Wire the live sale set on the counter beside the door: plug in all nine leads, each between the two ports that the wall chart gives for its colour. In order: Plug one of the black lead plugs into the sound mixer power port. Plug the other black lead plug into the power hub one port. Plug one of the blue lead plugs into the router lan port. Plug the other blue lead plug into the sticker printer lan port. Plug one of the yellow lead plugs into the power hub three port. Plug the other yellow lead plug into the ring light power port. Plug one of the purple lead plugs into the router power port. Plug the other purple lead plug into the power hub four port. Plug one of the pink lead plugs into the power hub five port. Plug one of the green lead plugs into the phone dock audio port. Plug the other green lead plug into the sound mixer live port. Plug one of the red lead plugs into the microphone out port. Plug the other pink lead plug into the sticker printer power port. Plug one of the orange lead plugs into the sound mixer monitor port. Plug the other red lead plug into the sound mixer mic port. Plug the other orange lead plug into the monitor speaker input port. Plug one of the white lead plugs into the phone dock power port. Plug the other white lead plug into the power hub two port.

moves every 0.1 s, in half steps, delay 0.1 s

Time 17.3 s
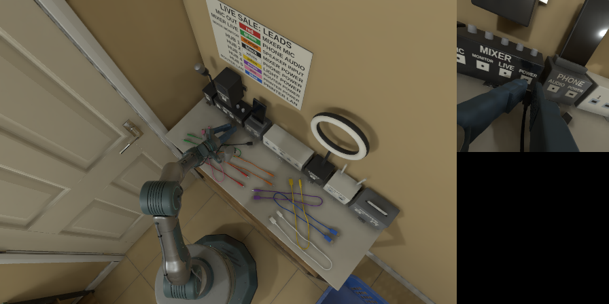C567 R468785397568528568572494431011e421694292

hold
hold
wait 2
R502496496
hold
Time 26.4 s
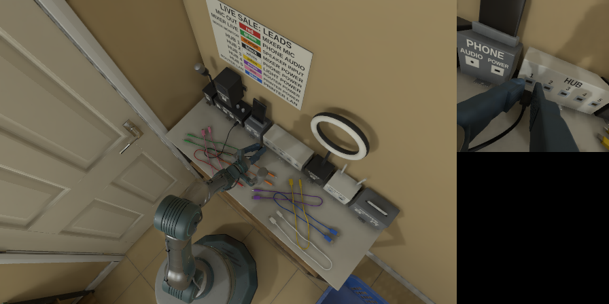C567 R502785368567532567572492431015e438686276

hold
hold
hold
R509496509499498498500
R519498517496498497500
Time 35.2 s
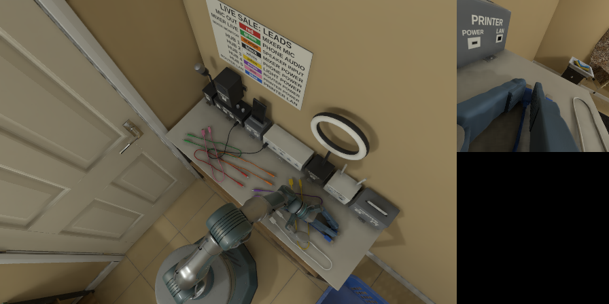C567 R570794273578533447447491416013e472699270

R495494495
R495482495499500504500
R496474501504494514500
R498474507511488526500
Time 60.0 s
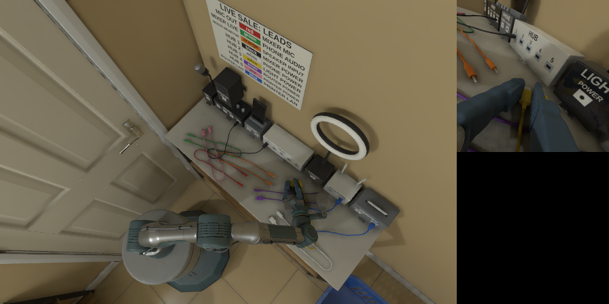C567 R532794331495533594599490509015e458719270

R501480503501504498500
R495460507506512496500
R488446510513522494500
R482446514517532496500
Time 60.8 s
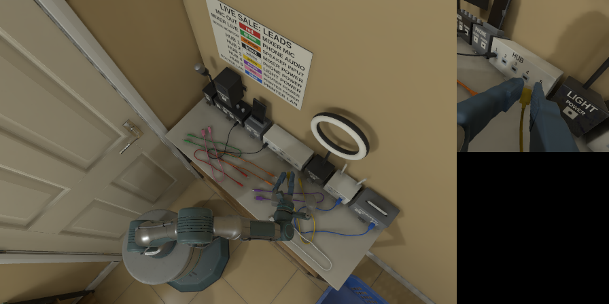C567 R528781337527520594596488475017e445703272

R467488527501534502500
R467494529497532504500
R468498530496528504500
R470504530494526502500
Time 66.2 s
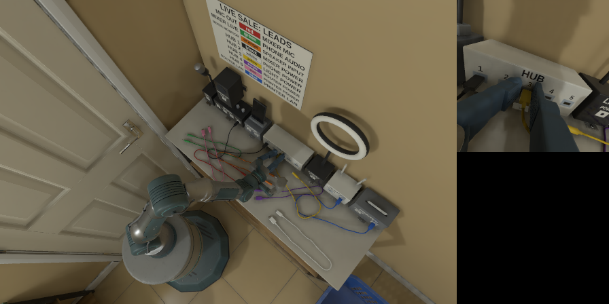C567 R522784359569525568571494430020e427691293

R497508499
R496500500505498496480
hold
hold
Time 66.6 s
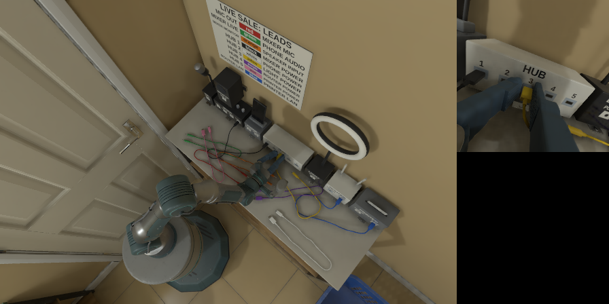C567 R522786359568517572573493432020e432694294

hold
hold
R499496503
R500496504
R504496509
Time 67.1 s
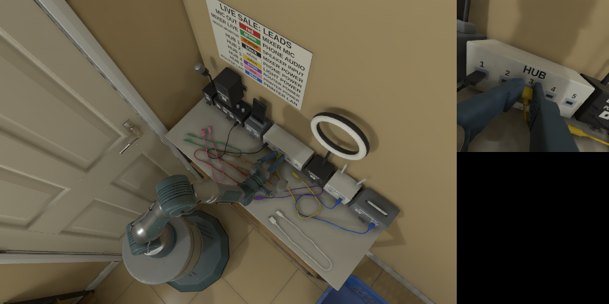C567 R522786359568517572573493432015e432694294

R507496512
hold
R507496512
hold
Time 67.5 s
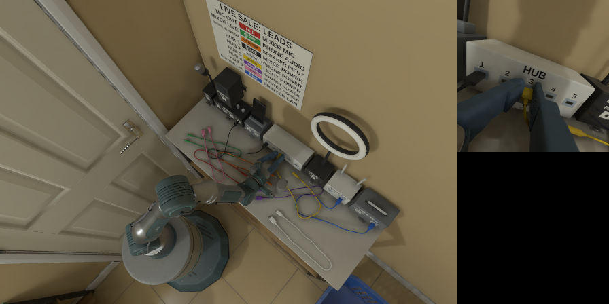C567 R522786359568517572573493432015e432695294

hold
R502496506
R496496500
hold
R496496500
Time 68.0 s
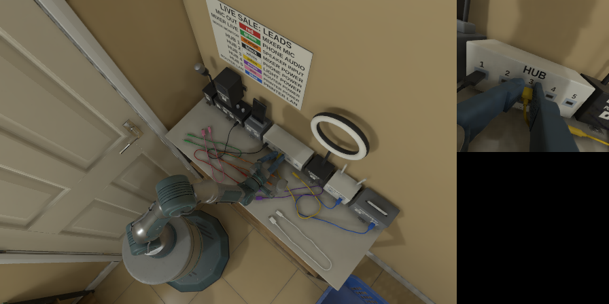C567 R522786359568517571573493432015e432694294

hold
hold
R497496499502498499510
R497494499502500499505
R496486495
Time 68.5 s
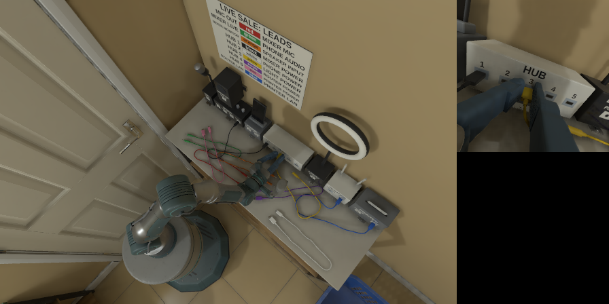C567 R522786359568516572573493433015e432695294

R490474491
R486462486
R485454484499498498500
R494448479504492494500
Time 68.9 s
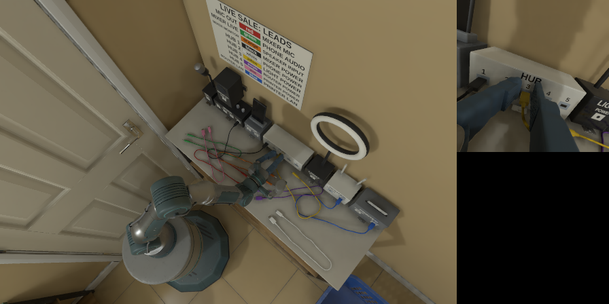C567 R520781357568516572573493432020e429692292

R507446472510486492500
R516450462514482492500
R519456451513478491540
R521462442511476493540
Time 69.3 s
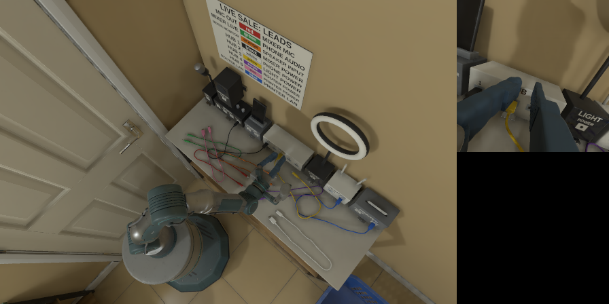C567 R522771351561508579579494440020e427689286

R524466436511474495540
R525472432506472495540
R526474430502470497520
R525478429497470497500
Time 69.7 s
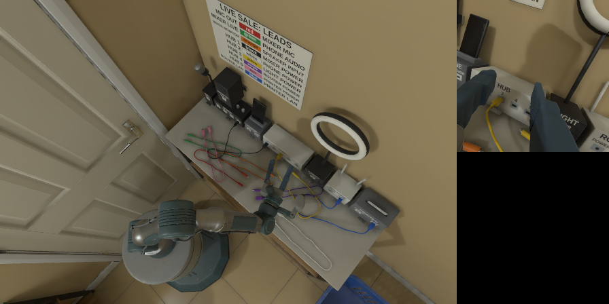C567 R528765337544502590590494456061e434693276

R524484429493468498500
R524490432489466497500
R522494435483464497500
R517498441477466499500
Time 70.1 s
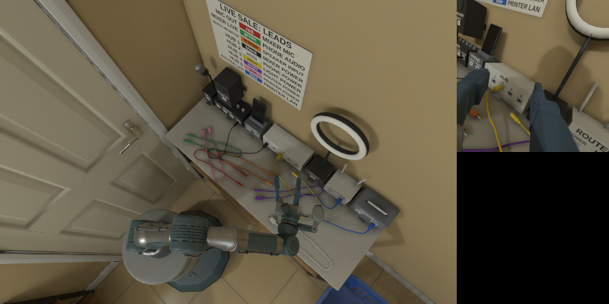C567 R533762322522508597597490479070e442700266

R515504446474466498500
R509514457472468500500
R506520467472474501500
R502512483481486502500
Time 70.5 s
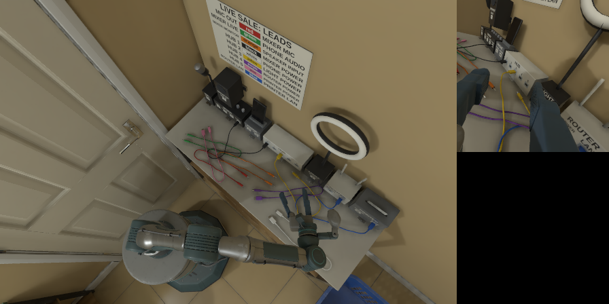C567 R537765312498527596599489505070e450709260

R498502495
R496498500500500500500
hold
R499496504501500498470
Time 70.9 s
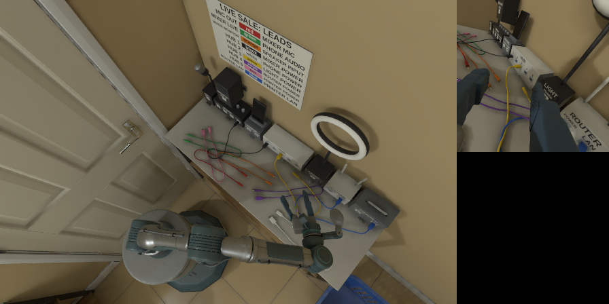C567 R537766311494532595599490510070e452712260

R502490522502504494500
R503488546501508492500
R504514576502508495500
R505546591503508499500
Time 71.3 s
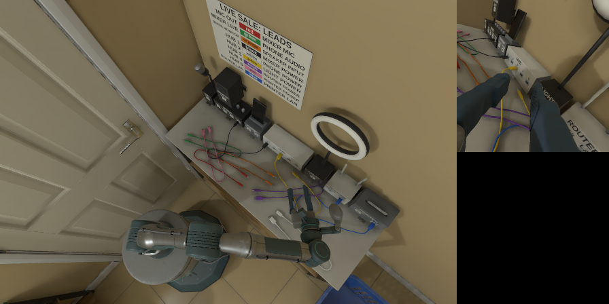C567 R538765317498531595599486506040e451710262

R509572591501508503500
R505574578499508502500
R500564555498508504500
R500550532498508504500
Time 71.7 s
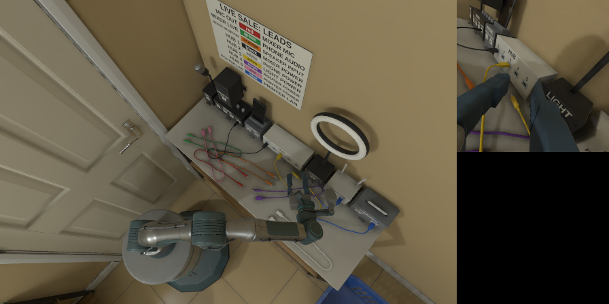C567 R539780335502531595599488502040e454713271

R500524513
hold
R496498499
hold
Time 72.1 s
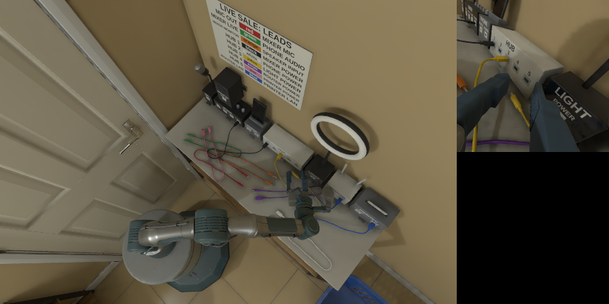C567 R540785338505531595599489499040e456715273

R496500499500500500482
R494516506500504500500
R490534514499508502500
R490536514
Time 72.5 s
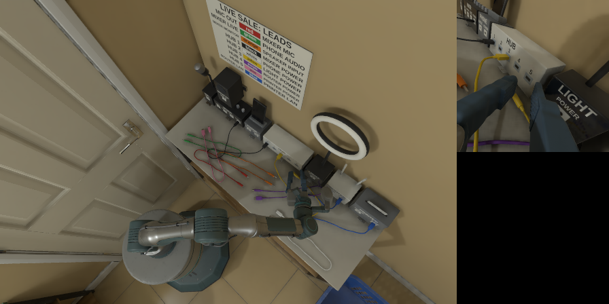C567 R539788339506531595599489497021e456715273

R494528507
R500522502
R498516500500500500478
R496510499
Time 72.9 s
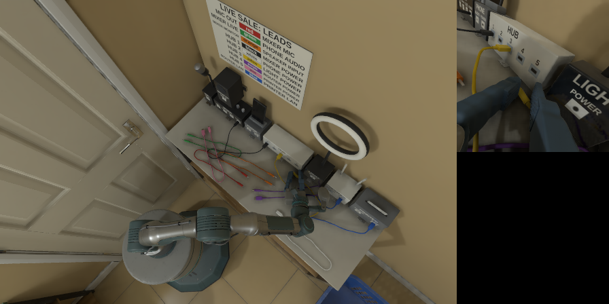C567 R538793341508531595599490495019e457717274

hold
hold
hold
hold
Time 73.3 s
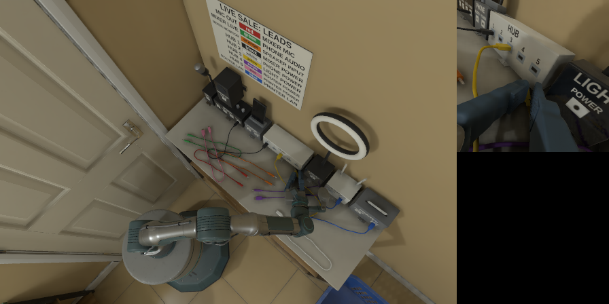C567 R538794340508531595599490495008e457717274

R494502490498508500500
R491498479498516500500
R486496466498524501500
R484496460500528502500
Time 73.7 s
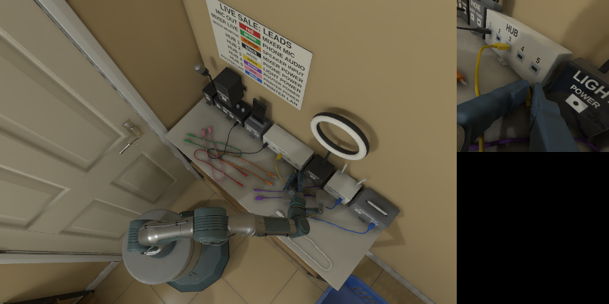C567 R538794338515531594599489488008e455715274

R483498461500526500500
R486498471498522500510
R491498482
R494498492500504500500
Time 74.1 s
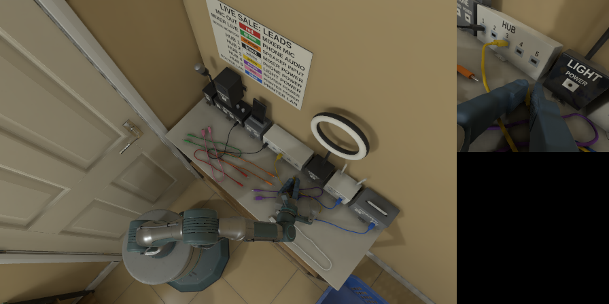C567 R535793331532532589595490470015e449706272

hold
R498498500500500500508
R498486500
R496474502500494500515
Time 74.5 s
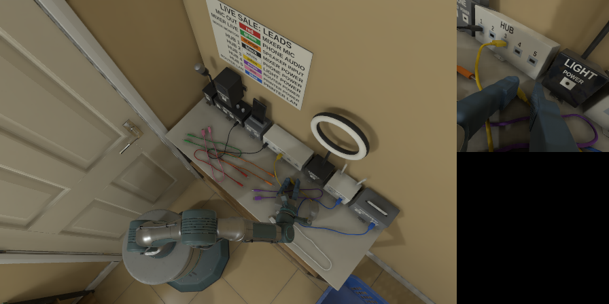C567 R536793331532531589595490469026e448705271

R504456500500470498500
R510452494500450498500
R507472490500460500500
R499488496500482500500
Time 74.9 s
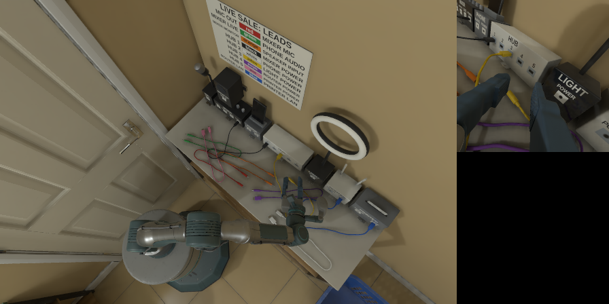C567 R537786330511532594599489492040e451709270

hold
hold
R493500504502488500482
R485504511502474500500
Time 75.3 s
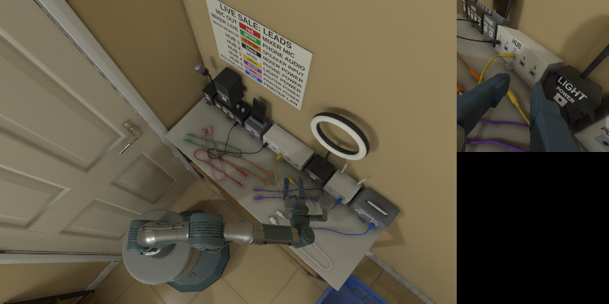C567 R536785330507532595599490496040e453711269

R484508514502466501500
R482506515503466499500
R481504514501468498500
R482506513501470498500
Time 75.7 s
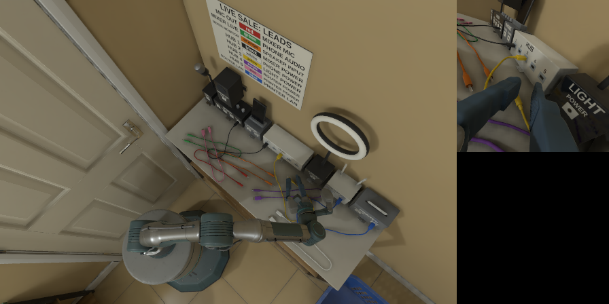C567 R534787333485531594598489519022e459720270

R487512511500480500500
R492522509502492501500
R494520505
R495518504
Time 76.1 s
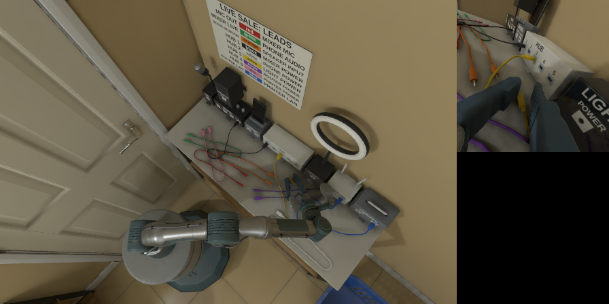C567 R532791335474531591595490531022e463728273

R496516502
R497514500500500500478
R498510499
hold
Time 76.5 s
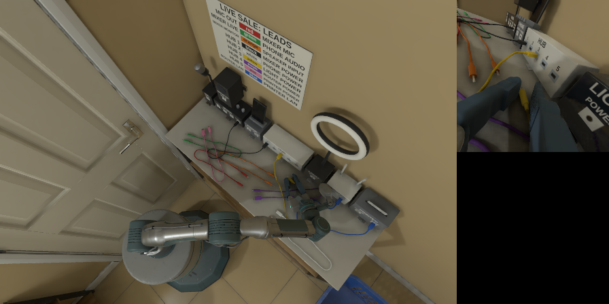C567 R531793336474530592595490531021e464730273

hold
hold
hold
hold
hold
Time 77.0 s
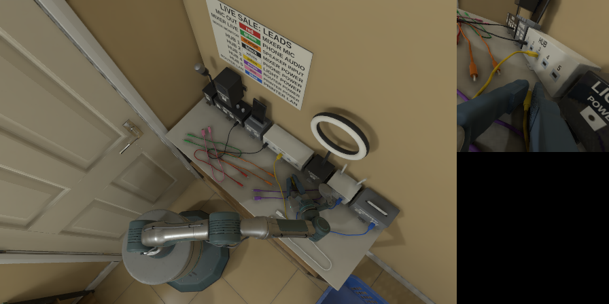C567 R531794336473530592595490531009e465731273

R500492500
R501480498498504499500
R505468496506518499500
R508466491513534499500
R512470486514544500500
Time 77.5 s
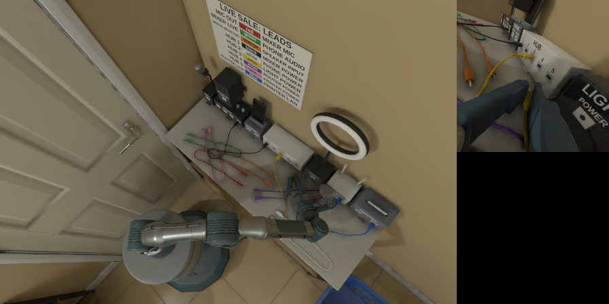C567 R532790335481528594597489522009e463727272

R518476480512550503500
R522480476509556505500
R525482472503560504500
R525486470497560503500
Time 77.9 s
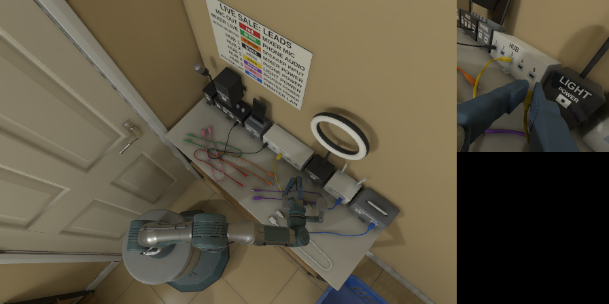C567 R537786332517519597598491484009e455714269

R526490470495556503500
R527494476492552504500
R529496482488550505500
R529498493489542504500
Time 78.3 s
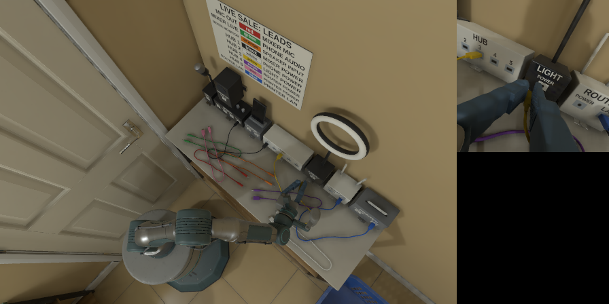C567 R543785326553524582585492448009e444702271

R530502502490534503500
R519502504494520502500
hold
hold
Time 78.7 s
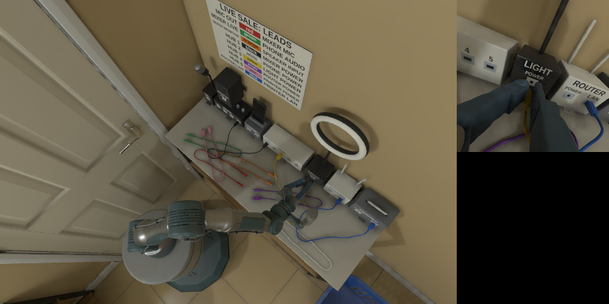C567 R548785326568529568573490432009e440698276

hold
R510494511
R519494520
R519496520498500501500
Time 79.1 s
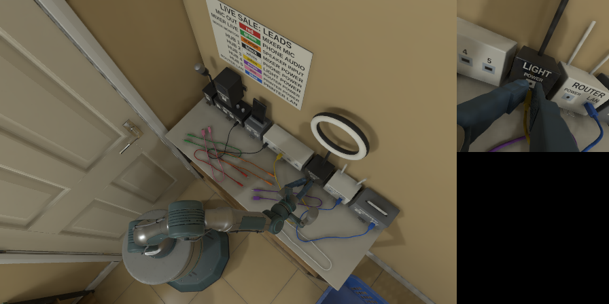C567 R550785327567529568573490432009e440698276

R510496511
R503496507
R504496507501500497500
R504494509505500493500
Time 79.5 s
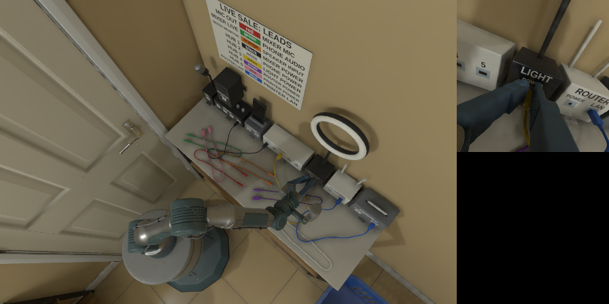C567 R552785330567530568573490432009e441699278

R505494506511500490500
R504492505509500491500
hold
hold
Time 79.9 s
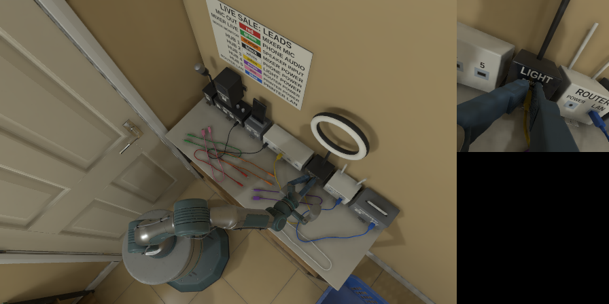C567 R552785330568524569572490432009e443701278

R504492505
R505492507
hold
R502492504501500497510
R503492503501500497508
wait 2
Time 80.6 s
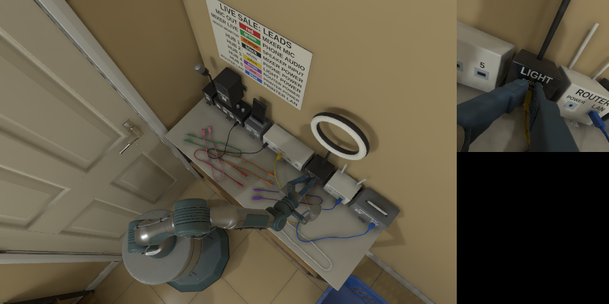C567 R552785330568524569572490432016e443701278

hold
hold
R497498497508498493500
R493502492513496489500
R491506492
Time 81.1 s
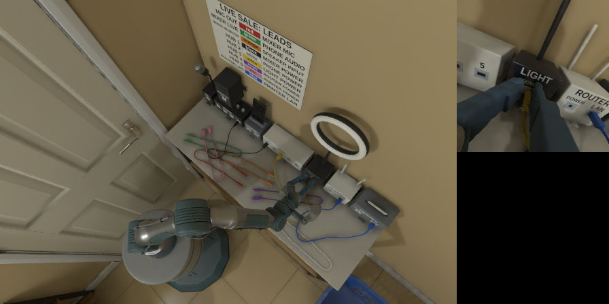C567 R552785330569521570573489432017e444702278

R491500498503498497483
hold
hold
hold
